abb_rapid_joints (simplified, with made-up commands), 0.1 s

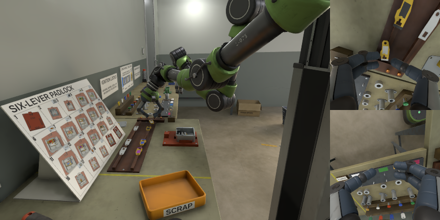R joints 47 9 122 -32 -102 -141, 331 -571 107, 0 0 -100, 17 98 0, 34, tips 0 -26 130, 12 25 131, -12 25 131. L joints -60 49 43 -39 -82 -103, 479 -326 39, 0 0 -100, 96 27 0, 22, tips 0 20 129, 12 -18 131, -12 -19 131. Torso joints 612. Base. Camera 330 602 372, 8 -95 -30, -100 -8 -2
T_ROB_R: MoveAbsJ [46.8,8.9,121.5,-31.6,-101.6,-141.3], v10, fine, tool0;
T_ROB_R: g_MoveTo 34.0;
T_ROB_R: Set_thumb [0.0,-26.3,129.6];
T_ROB_R: Set_index [11.5,24.7,130.6];
T_ROB_R: Set_middle [-11.5,24.8,130.6];
T_ROB_L: MoveAbsJ [-59.6,49.2,43.1,-38.6,-82.4,-102.6], v10, fine, tool0;
T_ROB_L: g_MoveTo 21.8;
T_ROB_L: Set_thumb [0.0,20.0,129.3];
T_ROB_L: Set_index [11.5,-18.5,130.8];
T_ROB_L: Set_middle [-11.5,-19.2,130.9];
Set_torso [611.6];
Set_base [0.0,0.0,0.0];

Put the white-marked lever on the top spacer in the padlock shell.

T_ROB_R: g_MoveTo 33.8;
T_ROB_R: Set_thumb [0.0,-26.0,130.3];
T_ROB_R: Set_index [11.5,24.4,130.5];
T_ROB_R: Set_middle [-11.5,24.6,130.6];
T_ROB_L: MoveAbsJ [-59.5,49.0,41.0,-38.8,-80.4,-101.2], v100, fine, tool0;
T_ROB_L: g_MoveTo 21.7;
T_ROB_L: Set_thumb [0.0,19.6,129.6];
T_ROB_L: Set_index [11.5,-18.0,130.7];
T_ROB_L: Set_middle [-11.5,-18.8,130.8];
Set_base [0.1,0.0,0.0];
